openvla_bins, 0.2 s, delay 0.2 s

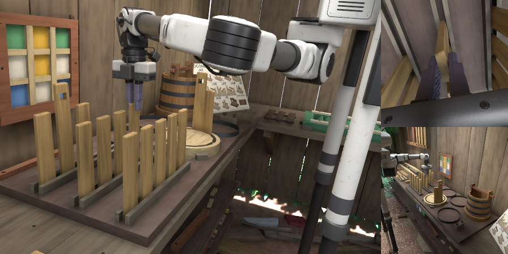R -157 -60 867, -5 96 27, 93 14 -33, 12. Base. Camera 430, 10 -95 -29

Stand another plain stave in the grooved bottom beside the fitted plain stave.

144 107 138 129 119 125 0 128 128 128
